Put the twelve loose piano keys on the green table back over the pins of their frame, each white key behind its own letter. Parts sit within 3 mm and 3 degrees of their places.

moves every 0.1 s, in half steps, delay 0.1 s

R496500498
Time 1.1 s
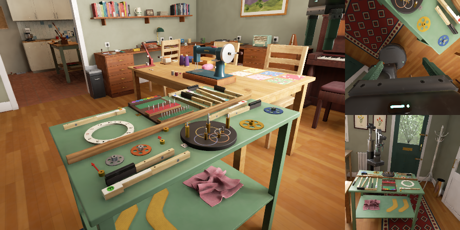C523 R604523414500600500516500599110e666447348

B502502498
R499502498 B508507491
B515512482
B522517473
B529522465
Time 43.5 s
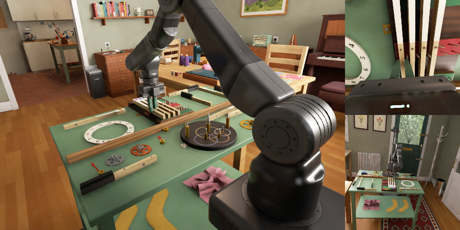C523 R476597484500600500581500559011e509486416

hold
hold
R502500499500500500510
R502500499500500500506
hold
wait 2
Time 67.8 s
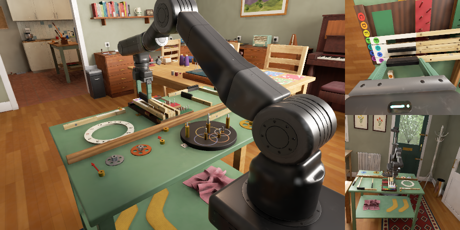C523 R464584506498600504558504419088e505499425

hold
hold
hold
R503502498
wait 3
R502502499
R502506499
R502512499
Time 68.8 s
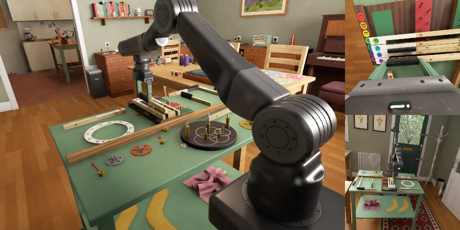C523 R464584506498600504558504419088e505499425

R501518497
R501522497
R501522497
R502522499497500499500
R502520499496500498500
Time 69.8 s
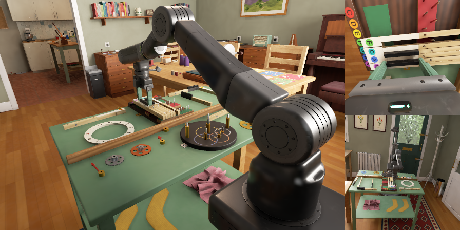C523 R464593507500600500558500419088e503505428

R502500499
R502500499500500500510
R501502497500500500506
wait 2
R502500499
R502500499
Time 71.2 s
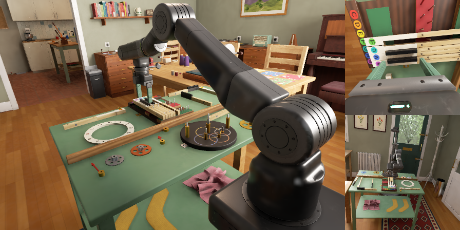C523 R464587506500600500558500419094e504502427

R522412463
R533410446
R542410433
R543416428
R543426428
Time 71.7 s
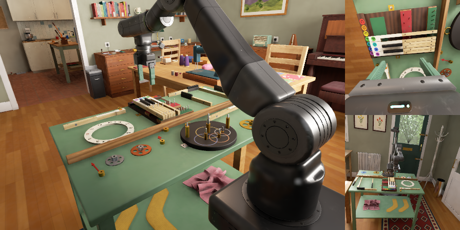C523 R471562496500600501558501419094e512482415

R544448429
R546470428
R545488427
R545498427
R546502428
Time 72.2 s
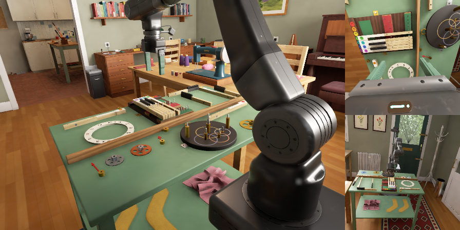C523 R483549476500600501558501419094e524464397

R544500429
R541500431
R537502438
R528502453
R518500471
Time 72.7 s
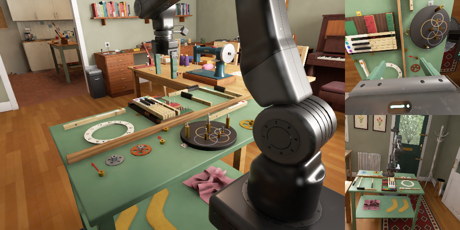C523 R495549457500600501558501419094e535454382

R509502488
R504502495
hold
hold
hold
B498506500
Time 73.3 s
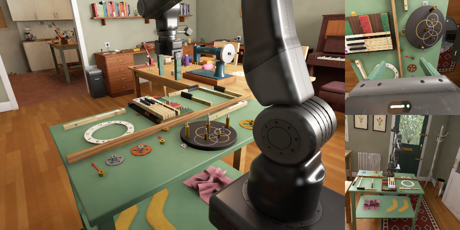C523 R497550453500600500558500419094e537453379

B496515500
B493526500
B491536500
R498500497 B489545500
B487552500
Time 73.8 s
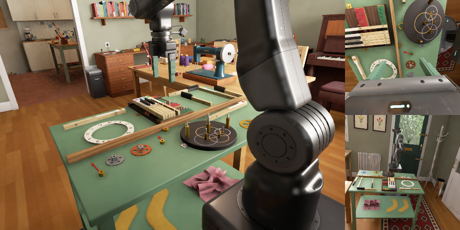C523 R490550445500600500558500419094e530453371

B485557501
B484561501
B484563500
B484562500
B485560500
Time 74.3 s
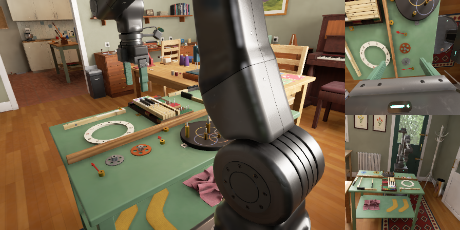C523 R469549419500600500558500419094e509453345

B486556500
B487550500
B489542501
B491534501
B494524500
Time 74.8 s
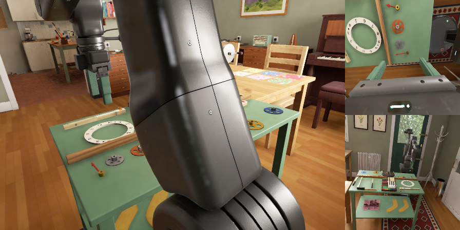C523 R449549395500600500558500419094e489453322

B496514500
B499505499
B500503495
B500507489
B500514482
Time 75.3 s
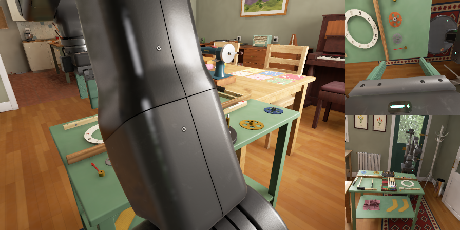C523 R445549391500600500558500418094e485453316

B501519476
B501523470
B501527463
B501531457
B501535452
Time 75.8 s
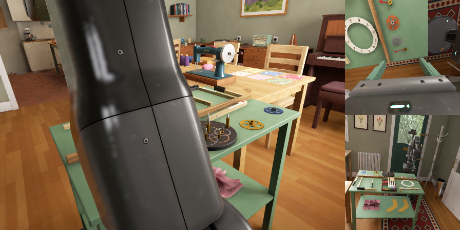C523 R448549391500600500549500413094e480453313

B502539447
B502543442
B503546438
B503549434
B503552430
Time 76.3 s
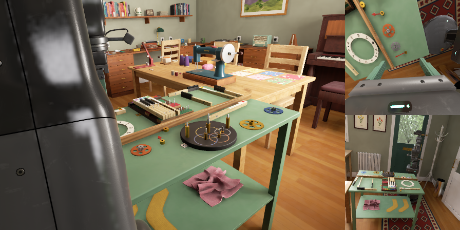C523 R454549392500600500530500405094e469453309

B503554427
B504556424
B505558421
B505559420
B504560419
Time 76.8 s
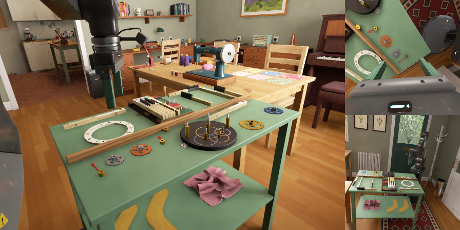C523 R463549391500600500501500400094e453453307

B504560418
B505561417
B505561417
B505560418
B504559420
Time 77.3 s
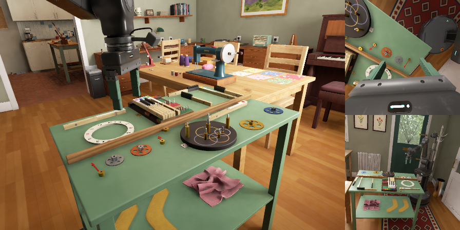C523 R472549387500600500470500405094e436453311

B504557422
B504555425
B504553427
B504551430
B503549433
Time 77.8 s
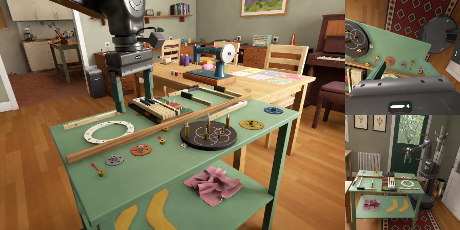C523 R478549381500600500443500418094e424454320

B502546438
B501543443
B502539447
B502535452
B501531458
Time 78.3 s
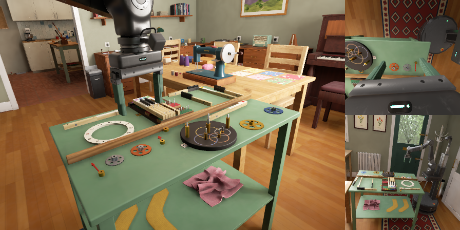C523 R482549375500600500425500434094e415454328

B501526465
B503522471
B503518477
B502513482
B501508488
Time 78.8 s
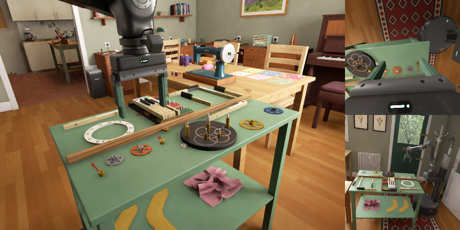C523 R484550371500600500417500444094e411454335

B501504493
B501504497
B501510499
B501519500
B500528500
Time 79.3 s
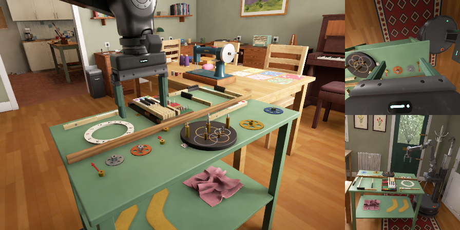C523 R483549371500600500416500446094e410454338

B500535499
B500542499
B501548499
B501553499
B500558499
